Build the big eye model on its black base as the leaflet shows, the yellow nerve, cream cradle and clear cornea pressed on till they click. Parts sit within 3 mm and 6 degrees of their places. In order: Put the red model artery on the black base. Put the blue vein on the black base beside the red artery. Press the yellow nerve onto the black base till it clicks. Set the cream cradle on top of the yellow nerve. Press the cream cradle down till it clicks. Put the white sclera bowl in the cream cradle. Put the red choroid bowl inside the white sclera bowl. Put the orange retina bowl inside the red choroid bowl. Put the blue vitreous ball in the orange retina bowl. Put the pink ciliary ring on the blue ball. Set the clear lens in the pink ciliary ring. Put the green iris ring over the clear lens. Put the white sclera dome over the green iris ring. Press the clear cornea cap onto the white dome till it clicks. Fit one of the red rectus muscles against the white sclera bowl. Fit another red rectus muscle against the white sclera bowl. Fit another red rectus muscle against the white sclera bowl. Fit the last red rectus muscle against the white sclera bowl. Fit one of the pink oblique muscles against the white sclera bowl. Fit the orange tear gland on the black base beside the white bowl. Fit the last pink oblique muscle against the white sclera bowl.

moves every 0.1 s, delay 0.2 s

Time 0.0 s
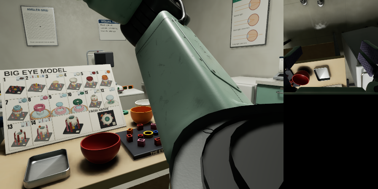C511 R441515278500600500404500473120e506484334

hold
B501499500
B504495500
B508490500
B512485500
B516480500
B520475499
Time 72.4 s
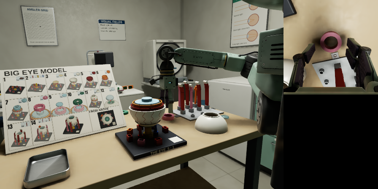C511 R528556451500600500483500599072e613512429

R500510499
R500520499
R500522499
R500517499500500501479
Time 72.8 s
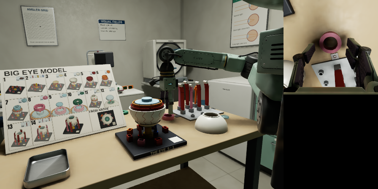C511 R527561451500600500483500599072e614514429

R500509499
hold
R500500500
hold
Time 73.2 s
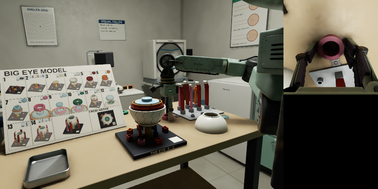C511 R528565450499600500483500599056e615516429

hold
R500498500500500500493
R499489498500502499500
R497479495500504499500
R496476492500505500500
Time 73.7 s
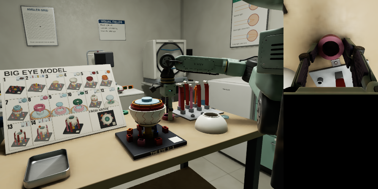C511 R528564450499600500483500599056e614515429

R496478491500507500500
R494477487500511500504
R491473481500516500500
R487464470500525499500
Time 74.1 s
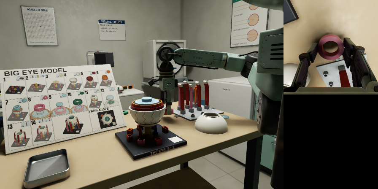C511 R525553446500600500495500600056e612509428

R484457461500532499500
R480453454500538500500
R480456451499540500500e479464489
R478458447499543500500e473474493
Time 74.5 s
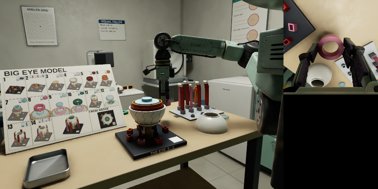C511 R520539434501600501529499596056e606494425

R477463445499544500500e467487500
R477473445499543500500e465493502
R479486449499539500500e468494501
R484498460500532500500e475497500
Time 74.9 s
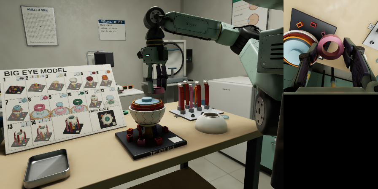C511 R510523413501600500578499562056e594487424

R489505472500524501500e481503503
R493509483500517501500e486511507
R495510489500512501500e488513508
R497508493500507500500e492509505
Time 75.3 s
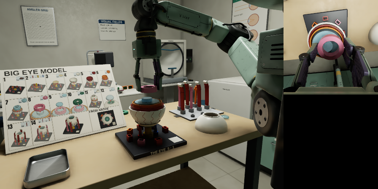C511 R504522399500600500597500525056e585487425

Re497504502
hold
hold
R500504502
